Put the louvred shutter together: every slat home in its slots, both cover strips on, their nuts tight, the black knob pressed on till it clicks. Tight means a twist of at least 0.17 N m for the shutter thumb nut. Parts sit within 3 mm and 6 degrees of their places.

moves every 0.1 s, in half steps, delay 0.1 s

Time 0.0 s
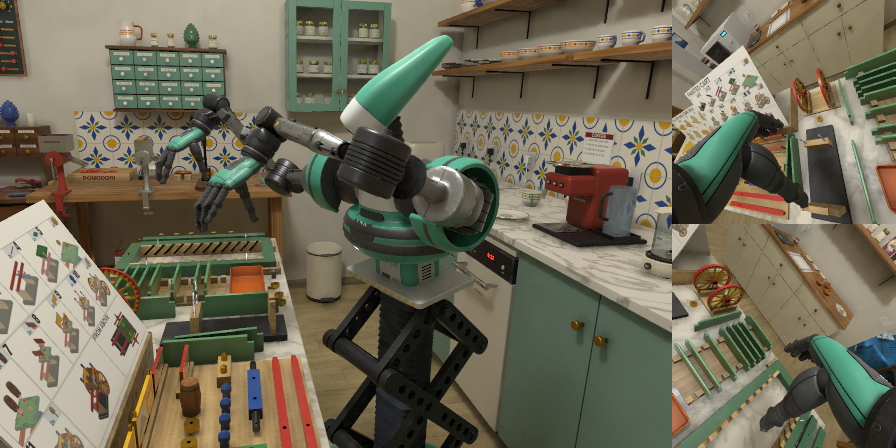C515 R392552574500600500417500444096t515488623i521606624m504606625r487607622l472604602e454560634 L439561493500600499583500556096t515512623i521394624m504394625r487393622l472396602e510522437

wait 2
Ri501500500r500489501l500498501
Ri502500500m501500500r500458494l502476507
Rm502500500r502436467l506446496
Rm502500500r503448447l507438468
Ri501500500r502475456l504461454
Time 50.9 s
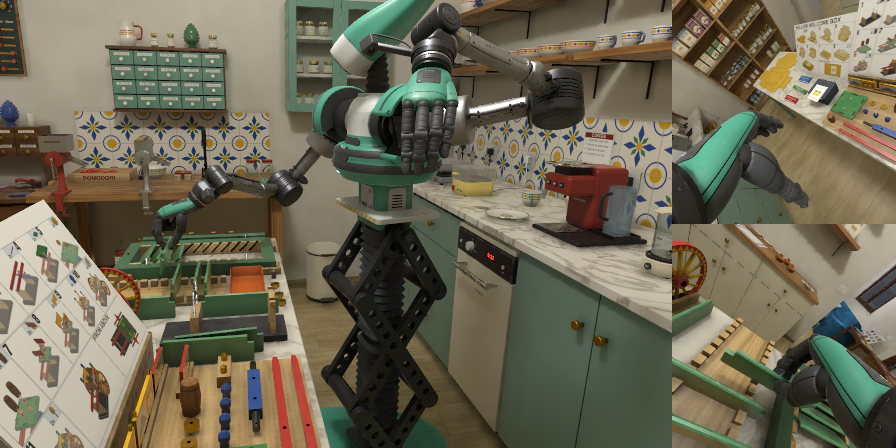C515 R384594560477597496404477482002t515537624i524554625m506554625r490540561l479539555e454570638 L523520428500600500522500598096t515512623i521394624m504394625r487393622l472396602e601497490

R528494620496498537500m500494497r500501497l500501498
R526496619494500536500
R528504620494500536500e568452630
R526512619494500536500r499501498l500501499e565438617
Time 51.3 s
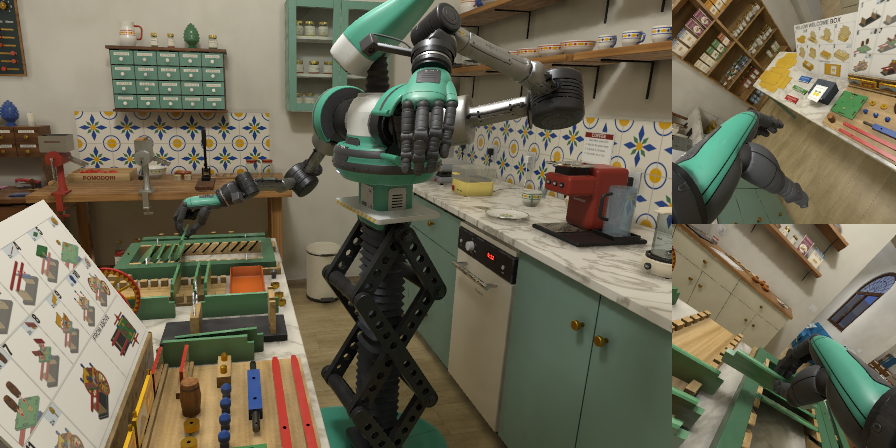C515 R389593583454588493414453482003t515537624i524554625m506554625r491541558l479540553e466568666 L522520428500600500522500598096t515512623i521394624m504394625r487393622l472396602e601497490

R523524612497500536500e561436596
R521532597497500531500
R514544562497500520500r500501499l500501499
R506548532498500511500
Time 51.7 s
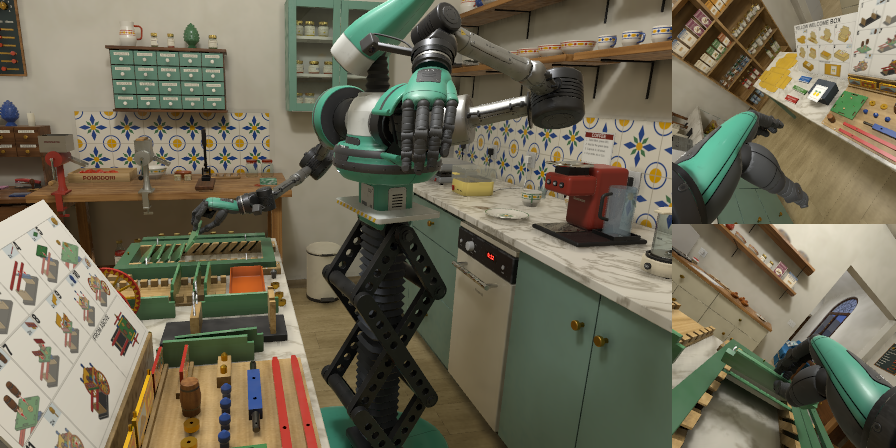C515 R393597604435575491427434483003t515537624i524554625m506554625r490542557l478541552e478556686 L523520428500600500522500598096t515512623i521394624m504394625r487393622l472396602e602497490

R501532510
R501514503
hold
hold
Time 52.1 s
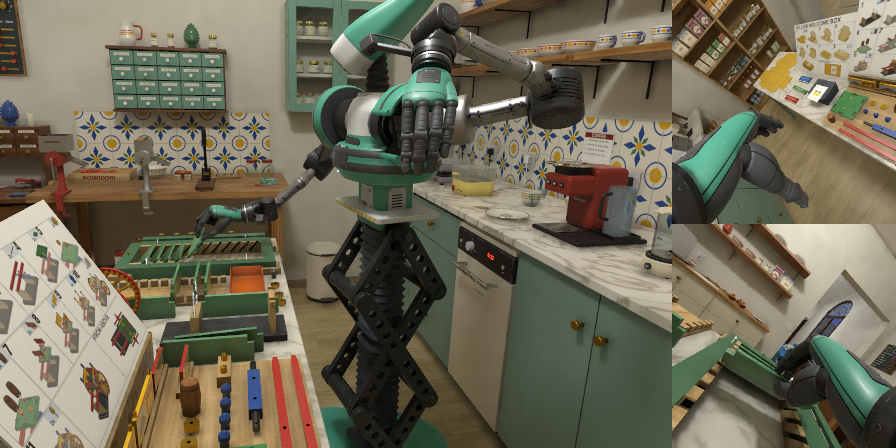C515 R393602606433573490428432483003t515537624i524554625m506554625r490542556l478542551e482556687 L522520428500600500522500598096t515512623i521394624m504394625r487393622l472396602e602497490

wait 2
R497498501500498500500
R493498500500496500500
R493502500503496499500
R497508501504498500500
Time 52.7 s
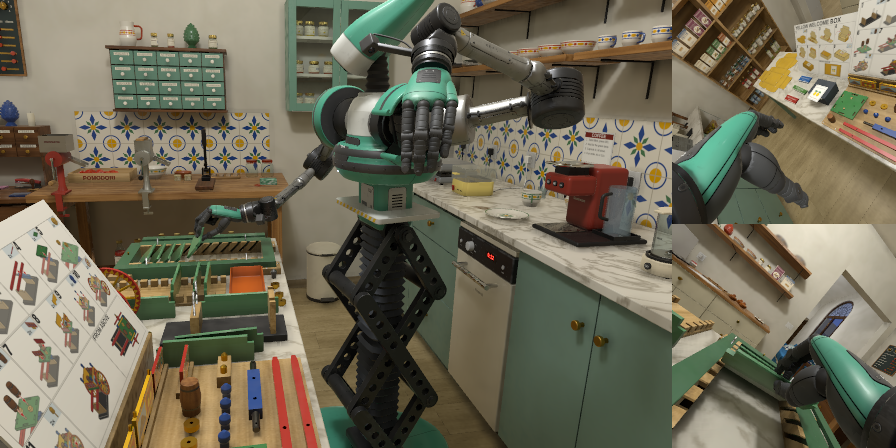C515 R393602606433573490429432483003t515537624i524554625m506554625r490542556l478542551e481556687 L523520428500600500522500598096t515512623i521394624m504394625r487393622l472396602e602497490

R501512498504500500500
R501512498503502502500
R499508495503502502500
R497508493504504500500
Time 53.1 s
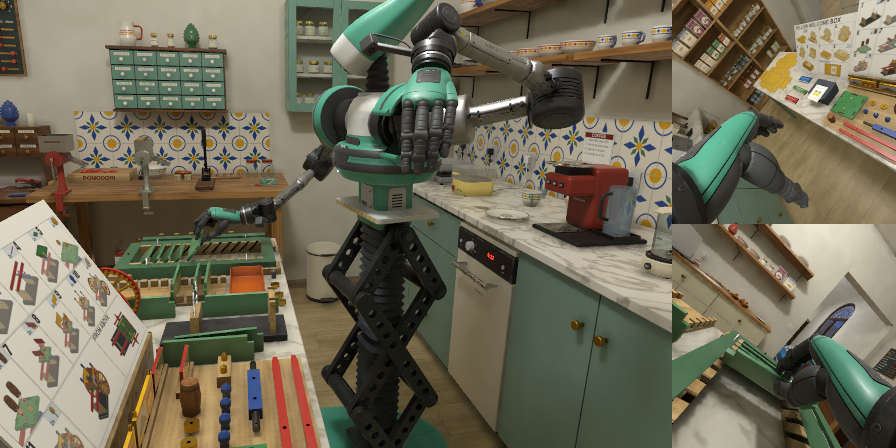C515 R392604606433573491429433480003t515537624i524554625m506554625r490542556l478542551e481557686 L522520428500600500522500598096t515512623i521394624m504394625r487393622l472396602e602497490

R498504492
R501502491500504500500
R501504494497502501500
R500506500494500499500
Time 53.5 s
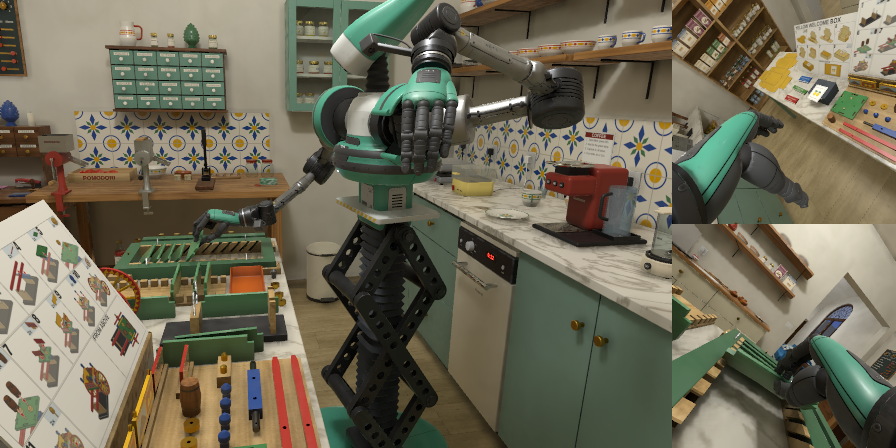C515 R392605605432573494429433481003t515537624i524554625m506554625r490542556l478542551e481560684 L522520428500600500522500598096t515512623i521394624m504394625r487393622l472396602e602497490

R499508502492500498500
R498506503492500498500
R495508501494498499500
R489508503496496500500
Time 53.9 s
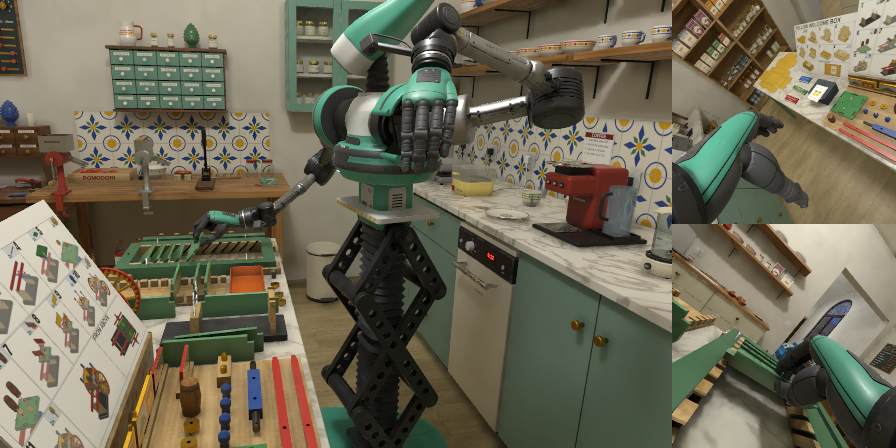C515 R392606605433574491428433484003t515537624i524554625m506554625r490542556l478542551e482561684 L523520428500600500522501598096t515512623i521394624m504394625r487393622l472396602e602497490

R485514502495496501500
R481520500496496502500
R479524499498498503500
R479524496498498503500e492514486
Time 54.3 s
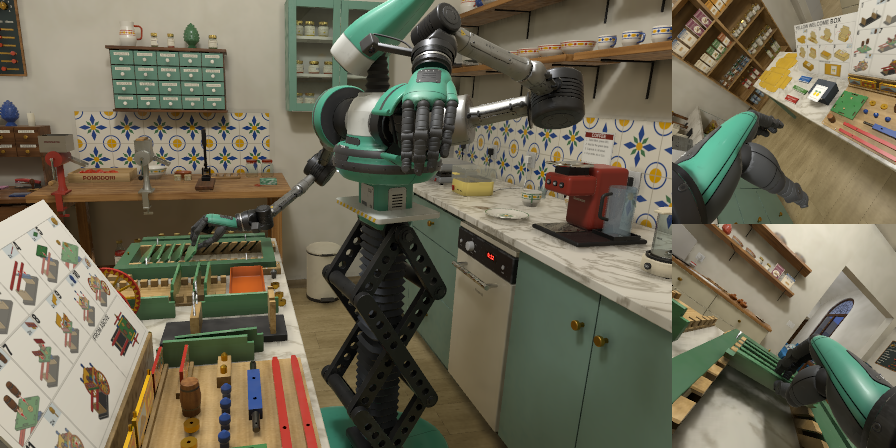C515 R389609605433573487429432484003t515537624i523554625m506554625r490542556l478542551e482561683 L523520428500600500522500598096t515512623i521394624m504394625r487393622l472396602e602497490

R482520499498500503500
R487514499
R493506500
R498502499
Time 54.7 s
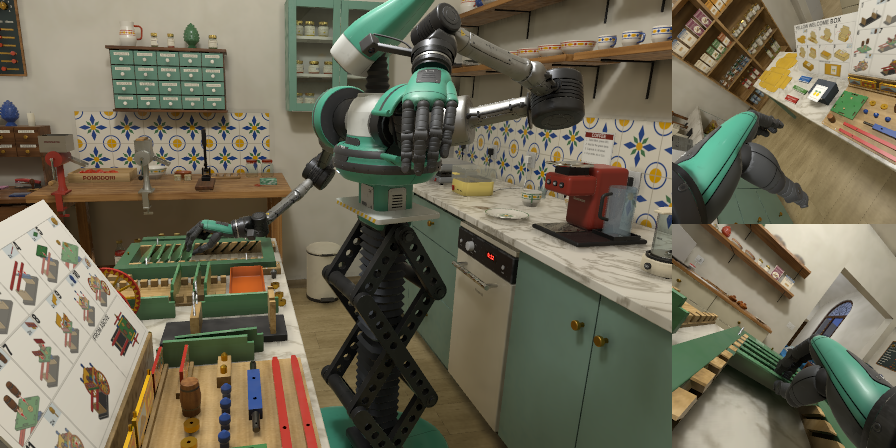C515 R386613605432572486430430485003t515537624i523554625m506554625r490542556l478542551e481564680 L522520428500600500522500598096t515512623i521394624m504394625r487393622l472396602e601497490

hold
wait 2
Rt501506498i499497499m500497499
R502498501t500501500i500500501m500499500
Rt500499500i500501500m500501500
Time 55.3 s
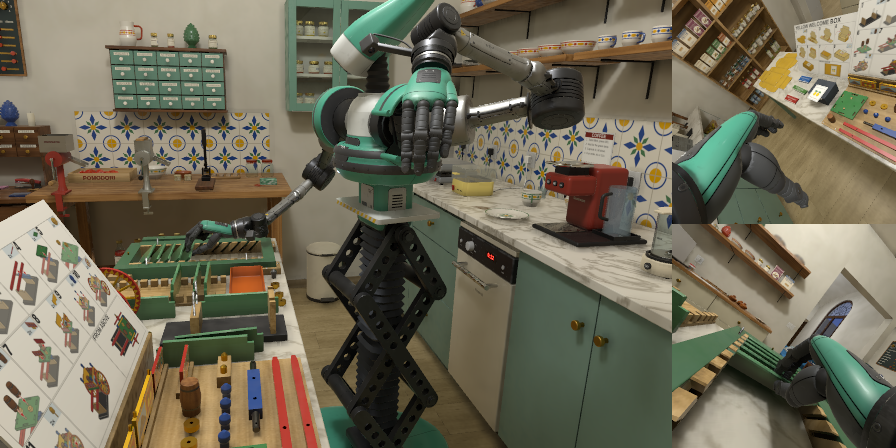C515 R385614605431571486430430485003t515537624i523554625m506554625r490542556l478542551e481564680 L523520428500600500522500598096t515512623i521394624m504394625r487393622l472396602e601497490

R503494502t500499500i500502500m500502500
R515484502t500498499i500502499m500503499
R525468501t500501500i500499500m500499500
R526454488501500494500t500497500i500504500m500503500
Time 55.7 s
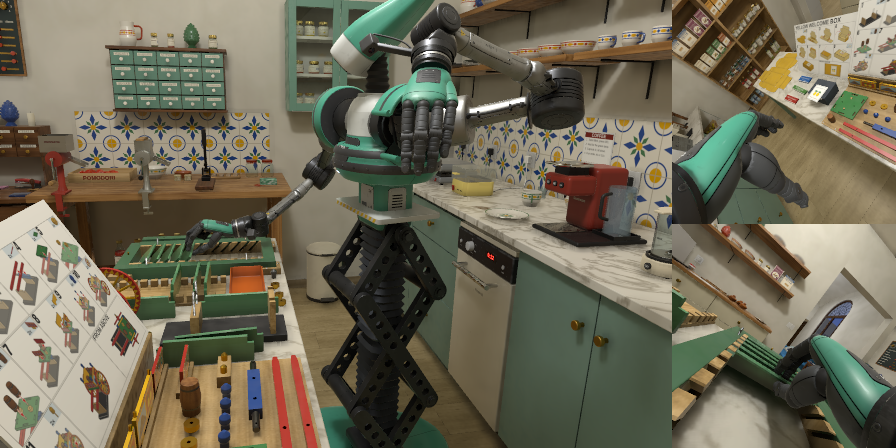C515 R386612605432572486430430485007t515534624i523556626m506556625r490542556l478542551e481563681 L522520428500600500522500598096t515512623i521394624m504394625r487393622l472396602e601497490

R518448467503500488500i500505500m500505500r500498502l500499501
R510452434505500477500t500498500r500498506l500499503
R503462406507500469500l500499503e453528450
R501474391508500463500l501498506e441542424
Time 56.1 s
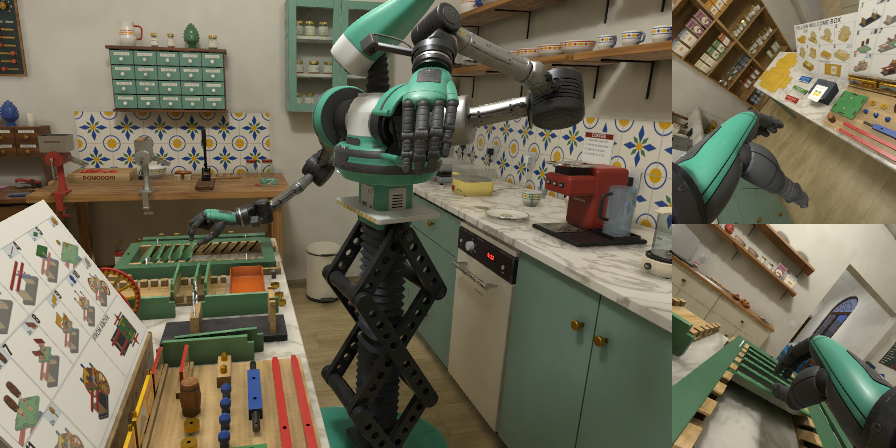C515 R390603599437577487425436484014t515532624i523560625m506561625r490541558l478541552e479562682 L523520428500600500522501598096t515512623i521394624m504394625r487393622l472396602e601497490

R501484386508500460500r500500502l500499503e441544405
R503494387508500460500r500500502l500500503e443542390
R503494387507500462500r500500502l500500502e444532381
R502496389507500462500r500500502
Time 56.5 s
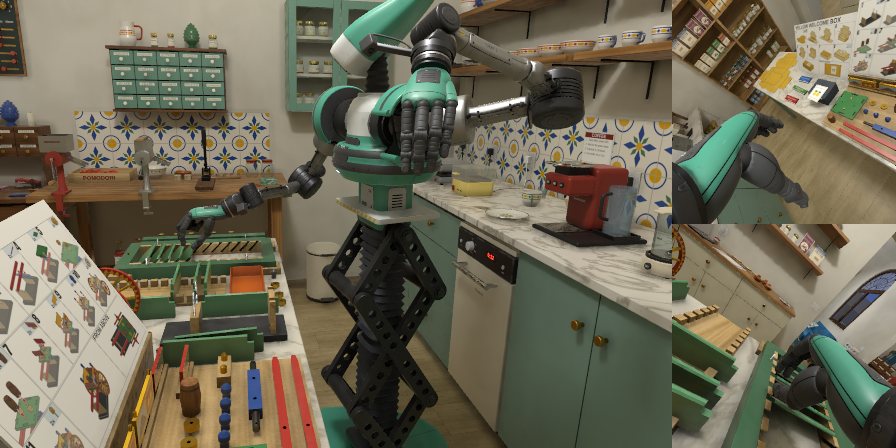C515 R391601580456590492412456482014t515532624i524561625m506562625r490540562l478539557e468570664 L522520428500600500522500598096t515512623i521394624m504394625r487393622l472396602e601497490

R500494388507500462500r500500502
R499498390507500462500r500500502l501500501
R500504397507500465500
R501510418505500473500
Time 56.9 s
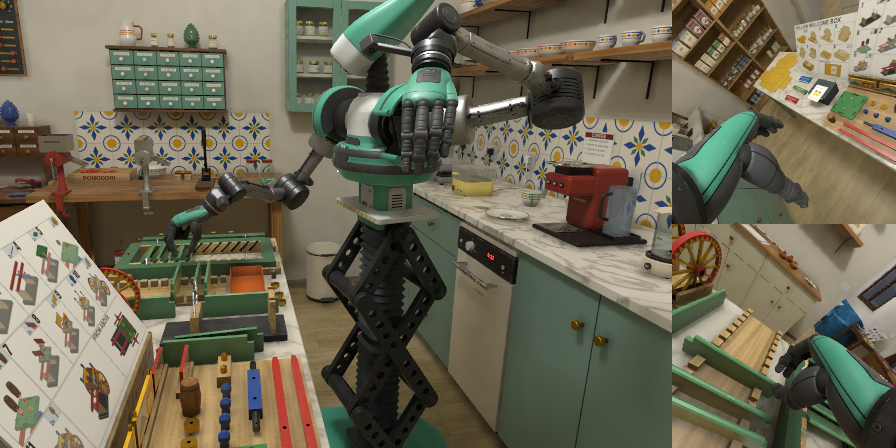C515 R393601555485599497403484481014t515532624i524561625m506562625r490540565l478539559e458573638 L523520428500600499522501598096t515512623i521394624m504394625r487393622l472396602e602497490

R502512443504500482500e476478439
R502508471e482484472
R498502492499502497500
R499500502
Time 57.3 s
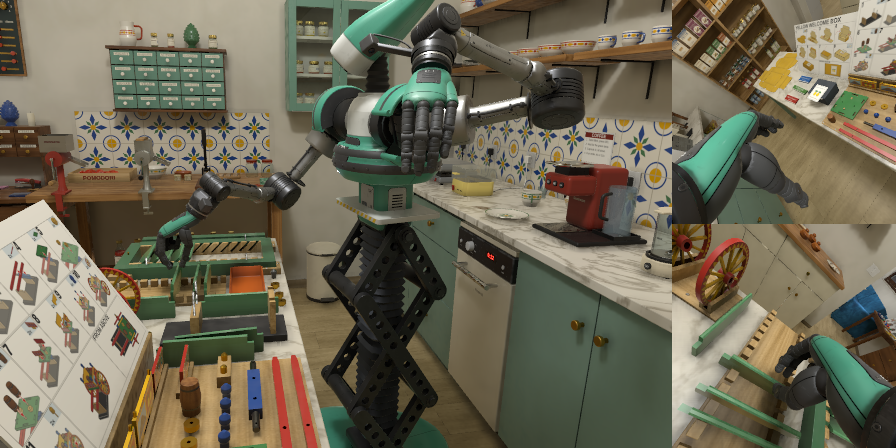C515 R393603542499600501402500481014t515532624i524561625m506562625r490540566l479539559e453569623 L523520427500600500522500598096t515512623i521394624m504394625r487393622l472396602e602497490

hold
hold
hold
hold
R499500502
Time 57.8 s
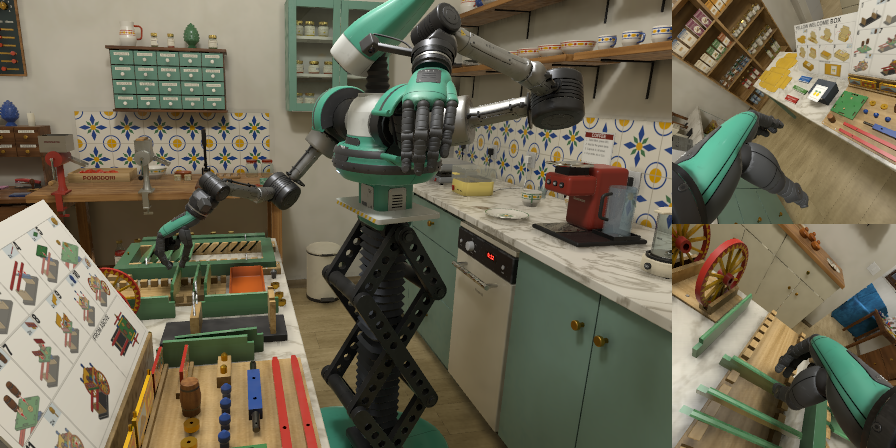C515 R393603542500600500402500482014t515532624i524561625m506562625r490540566l479539559e453569623 L523520428500600500522500598096t515512623i521394624m504394625r487393622l472396602e601497490

hold
R499500502
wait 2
R500512500
R498524499500498500500
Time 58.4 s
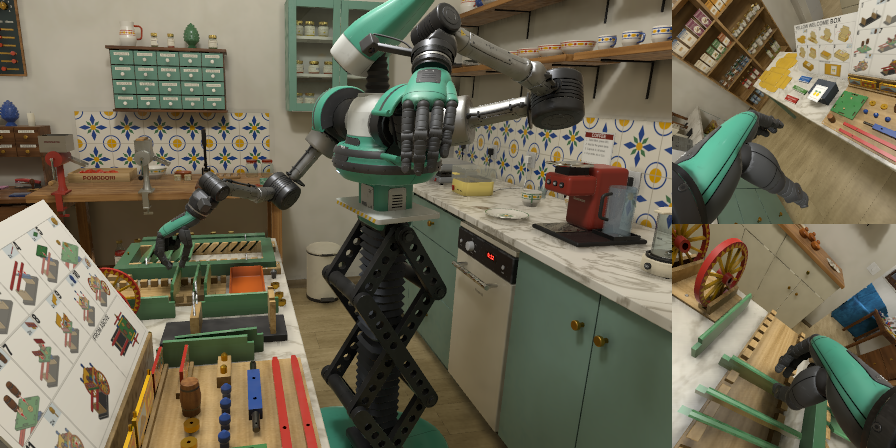C515 R393603542500600500402500482014t515532624i524561625m506562625r490540566l479539559e453570623 L522520428500600500522500598096t515512623i521394624m504394625r487393622l472396602e601497490

R498526499
R498520499
R500518500
R500516500t500502500i500497500m500498500
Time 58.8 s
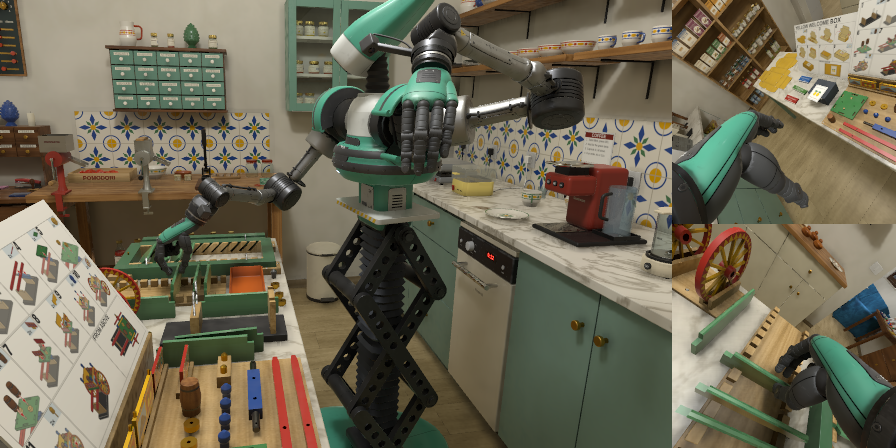C515 R393607542500600500402500481014t515532624i524561625m506562625r490540566l479539559e454570623 L522520428500600500522500598096t515512623i521394624m504394625r487393622l472396602e601497490

R500510500t500504500i500495500m500495500
R500506500i500495500
Rt500504500i500494500m500495500
Rt500504500i500494500m500495500
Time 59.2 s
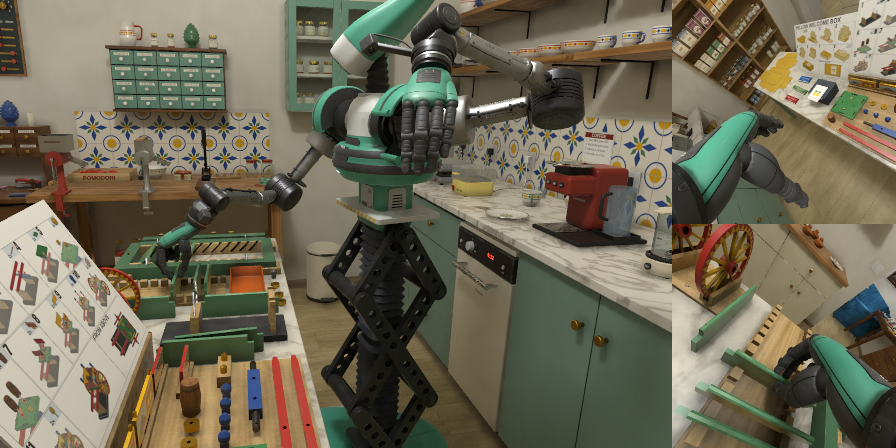C515 R393610542500600500402500481007t515535624i524557626m506558625r490540566l479539559e455571623 L523520428500600500522500598096t515512623i521394624m504394625r487393622l472396602e601497490

Rt500499500m500495500
R502496501t500501500i500498499m500499500
R502474501t501507498i499497499m500499499r500500499
R502450508499500502500t501514496i499496498m500498498r500500497l500500497
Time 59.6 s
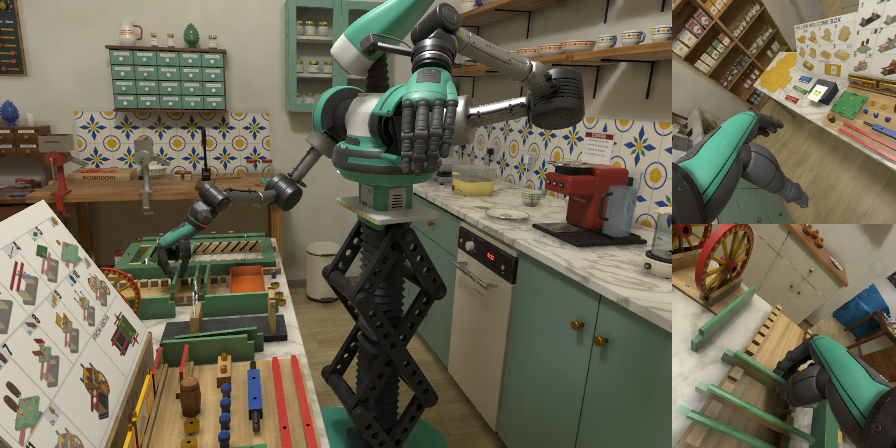C515 R393610542500600500402500481005t515534625i524554626m506554626r490540566l479539559e455571623 L523520428500600500522500598096t515512623i521394624m504394625r487393622l472396602e601497490

R505432534498500511500t502516494i498494497m499495497
R509434566497500520500t501513495i498492497r500500497
R514454595497500528500t502513496m499493497r500500497l501501498e518508609
R517476611495500535500i498491497l501501498e532504632
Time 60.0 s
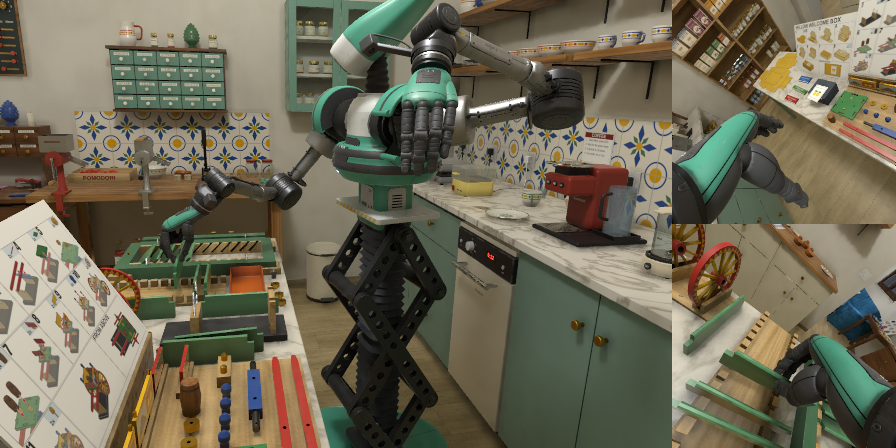C515 R394598548493600499402493481002t515537624i524554626m506555625r490540563l479539557e454571630 L522520427500600500522500598096t515512623i521394624m504394625r487393622l472396602e601497490

R519494619496500537500r500500497l501501498e544496644
R517500618496498537500r500500497l500500498
R517504618496498537500
R517504618494500536500r500501497l500500498
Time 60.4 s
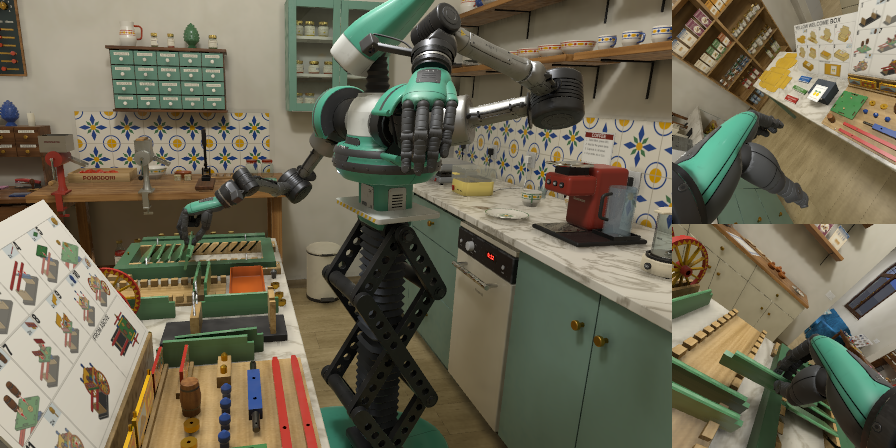C515 R396595570468595496407468481002t515537624i524554626m506555625r490540560l479540554e462570657 L522520428500600500522500598096t515512623i521394624m504394625r487393622l472396602e601497490

R517504618494500536500
R517506618496500537500e549418612
R515514610497500536500r499501499l500501499e537416588
R513522597496500533500
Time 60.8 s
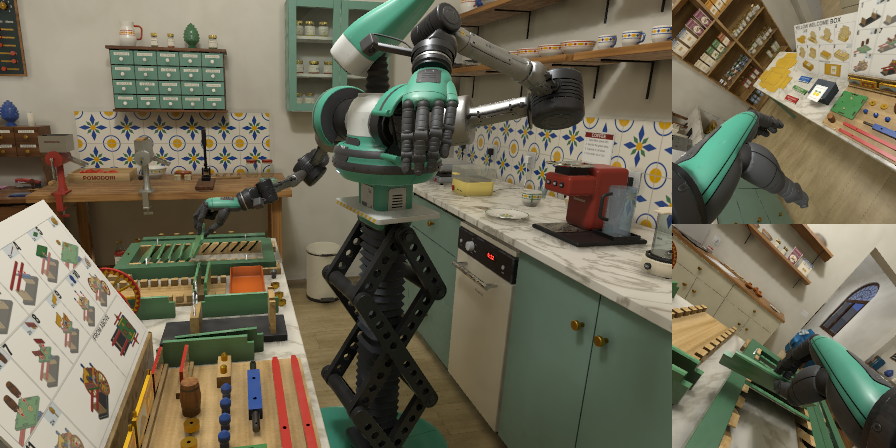C515 R399595594445583492418445482002t515537624i524554626m506555625r490541557l479540552e474558682 L523520428500600500522500598096t515512623i521394624m504394625r487393622l472396602e601497490

R507534565496500521500
R504542533498500511500r500502499
R499532509
hold
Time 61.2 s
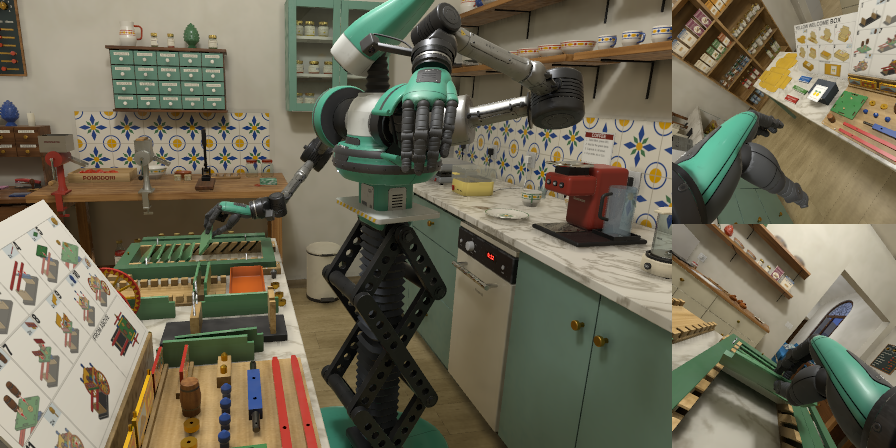C515 R400600607433574490428432483002t515537624i524554626m506555625r490542556l478541551e479549691 L523520428500600500522500598096t515512623i521394624m504394625r487393622l472396602e602497490

hold
hold
R497498501497502501500
R495498501495504501500
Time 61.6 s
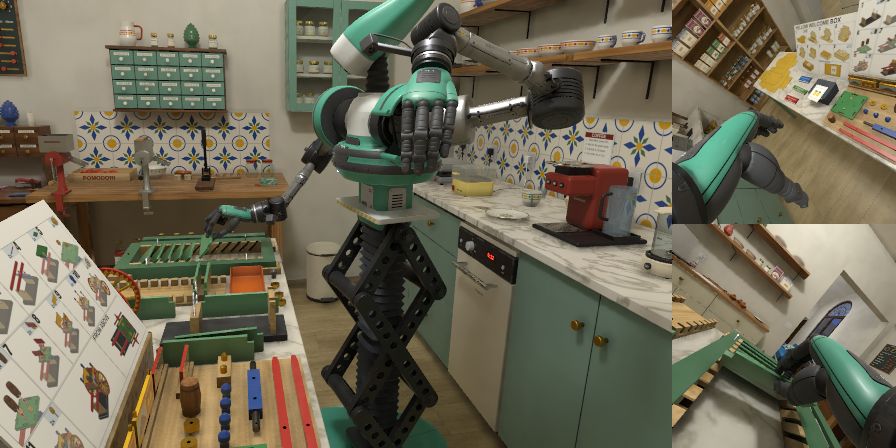C515 R400602608433573490429432483002t515537624i524554626m506555625r490543556l478541551e479550690 L523520428500600500522500598096t515512623i521394624m504394625r487393622l472396602e602497490

R495502501
R498508499502502501500
R499512497
R499512497503500502500
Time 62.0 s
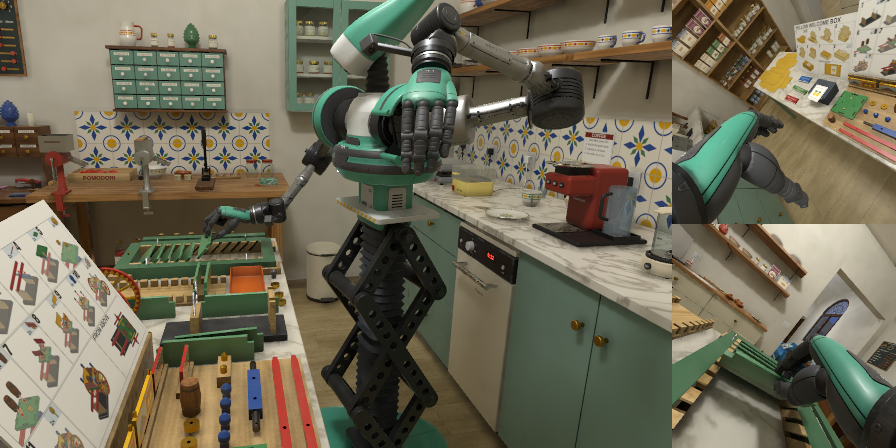C515 R399603608432573490429431485002t515537624i524554626m506555625r490543556l478541551e480552689 L522520428500600500522500598096t515512623i521394624m504394625r487393622l472396602e602497490

R498508496503502502500
R499506495506504501500
R498504492504504500500
R499504490
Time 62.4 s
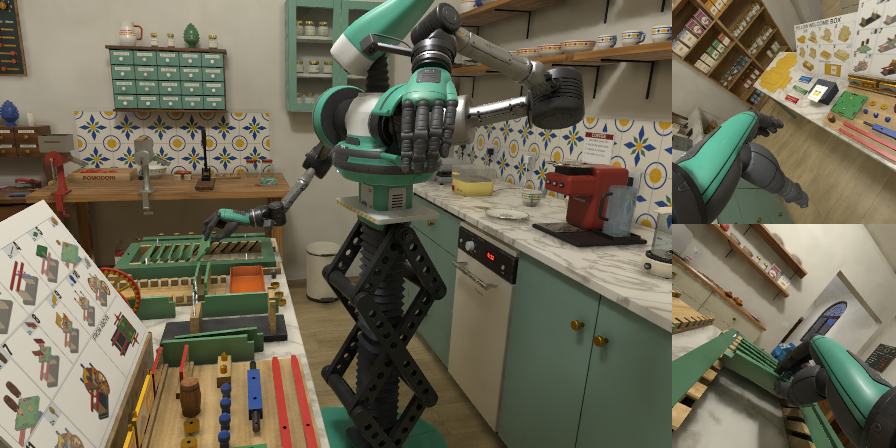C515 R399605607431572494429431484002t515537624i524554626m506555625r490543556l478541551e480555688 L523520428500600500522501598096t515512623i521394624m504394625r487393622l472396602e602497490

R500504496496502500500
R500504500494502499500
R501506503492500498500
R498506503492500498500
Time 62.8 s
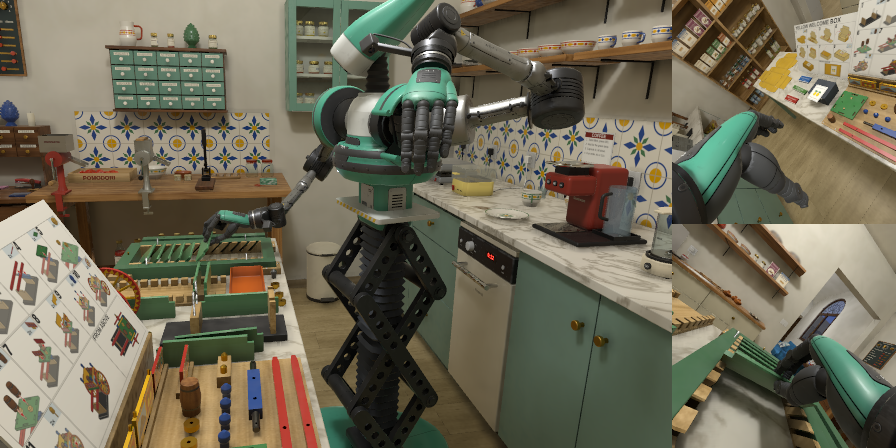C515 R399606606431572493429431487002t515537624i524554626m506555625r490543556l478541551e481557686 L523520428500600500522500598096t515512623i521394624m504394625r487393622l472396602e601497490

R495508504494498499500
R491510504496496500500
R485514502496496502500
R480518502496496502500
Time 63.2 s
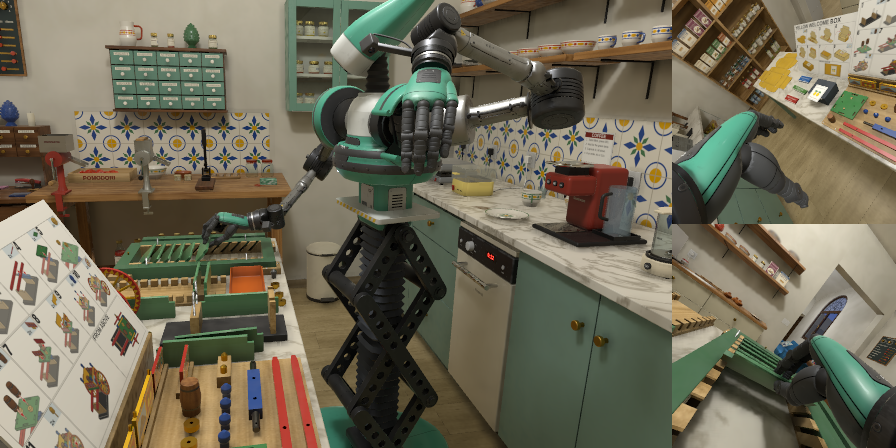C515 R398607607432573489428431489002t515537624i524554626m506555625r490543556l478541551e481557687 L523520428500600500522500598096t515512623i521394624m504394625r487393622l472396602e602497490

R479522499496498502500
R479524496498498503500
R480522497498500503500
R485516498
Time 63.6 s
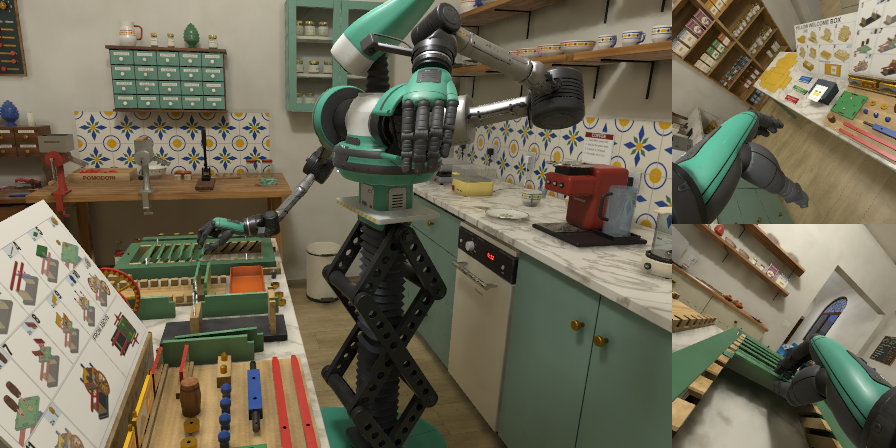C515 R394612606431571486430429489002t515537624i524553626m506554625r490543556l478541551e481559684 L523520428500600500522501598096t515512623i521394624m504394625r487393622l472396602e602497490

hold
Rt501514496i499493498
hold
hold
hold
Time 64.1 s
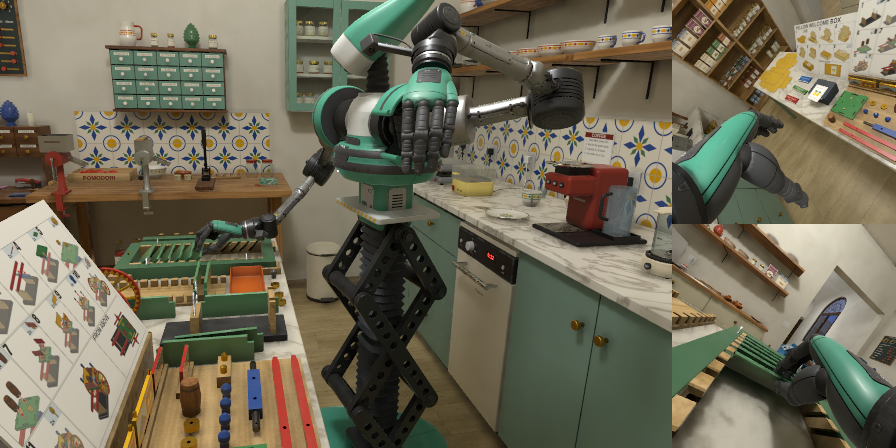C515 R392614606430570486430429489002t514536625i524553626m506554625r490543556l478541551e481561683 L523520428500600500522501598096t515512623i521394624m504394625r487393622l472396602e602497490

R497500501502500501500t501507498i499497499m500497499
R500500500t500500499i499500500m500499500
Rt500499500i500501500m500501500
R503496502t500499500i500502500m500502500
R514484504t500499500i500503500m500503500
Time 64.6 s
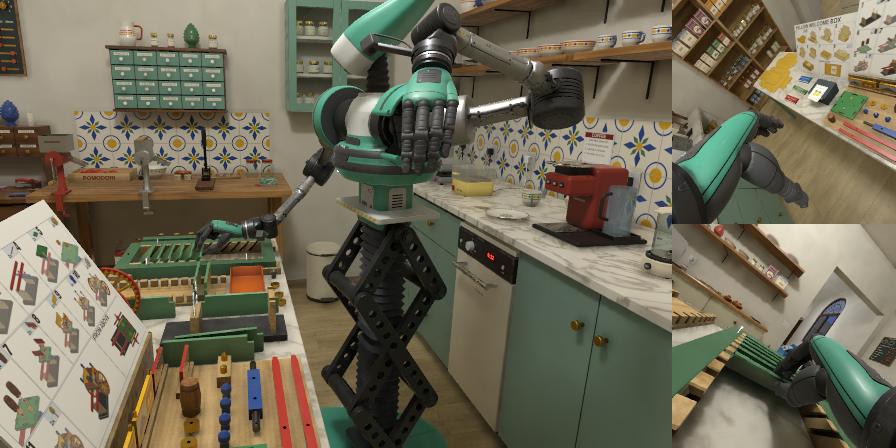C515 R392613606430570486431429489004t514535625i524554626m506555626r490543556l478541551e481561683 L523520428500600500522500598096t515512623i521394624m504394625r487393622l472396602e602497490

R525470506t500498500i500503500m500503500
R526454504t500496500i500507500m500505500r500498504l500499502e496468526
R520444503t500497500r500499503l500498505e491462527
R509438501t501500500r500498507l500499504
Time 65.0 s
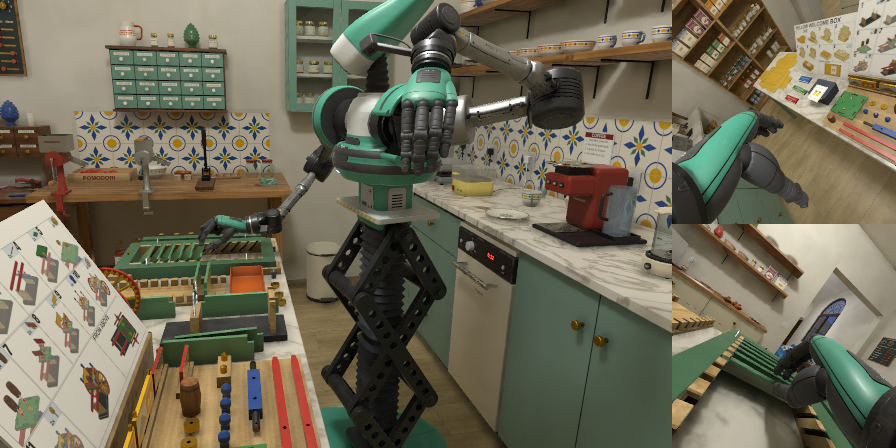C515 R396608607430570486431429489011t514532625i524558626m506558626r490543557l478541552e481557686 L522520428500600500522500598096t515512623i521394624m504394625r487393622l472396602e601497490

R503442499i500501500
R500462500r500500504l501500502
R500484500i500499499r500500502
Rr500500502l500500502
